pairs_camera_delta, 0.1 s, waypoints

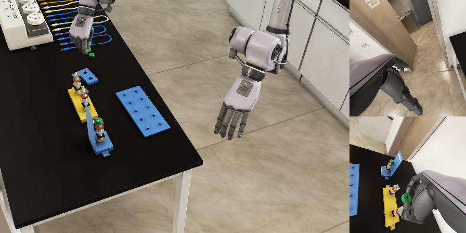R -346 -259 1714, -7 71 70, -25 67 -70, 11, tips 15 27 108, 22 61 110, 5 45 63, -12 43 56, -28 40 51. L 158 9 1237, -5 71 70, 55 -57 62, 96, tips 15 12 123, 26 -105 124, 5 -106 125, -16 -106 122, -40 -102 103. Base. Camera 1285, 5 -71 -70

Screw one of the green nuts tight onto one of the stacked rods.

R: position x=-1 y=-2 z=-55 rotation rx=+1.9 ry=-20.4 rz=-21.2 grip=-11 thumb thumb_x=+2 thumb_y=+6 thumb_z=-3 index index_x=-1 index_y=-7 index_z=-3 middle middle_x=+0 middle_y=+0 middle_z=+0 ring ring_x=+0 ring_y=+0 ring_z=+0 little little_x=+0 little_y=+0 little_z=+0 | L: position x=+0 y=+1 z=+0 rotation rx=-0.1 ry=+0.0 rz=+0.0 | base forward=+0 left=+0 turn_left=+0.0
